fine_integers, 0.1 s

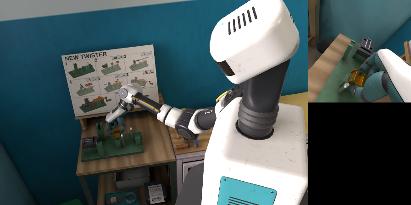R 559 -341 90, -10 16 -98, 87 49 -1, 13, tips 15 27 124, 15 66 125, 7 45 63, -10 42 56, -22 42 51. Base. Camera 9 400 911, 34 -73 -59, -93 -37 -7
55884,-34056,9019,-14946,-25638,-1349,1288,1523,2729,12414,1548,6564,12538,669,4469,6264,-1001,4184,5642,-2185,4175,5121,0,0,0

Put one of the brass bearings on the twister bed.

55923,-33944,8954,-15530,-26625,-438,0,1627,4354,11937,1797,4809,11993,670,4480,6256,-1007,4243,5588,-2151,4182,5101,16,0,2
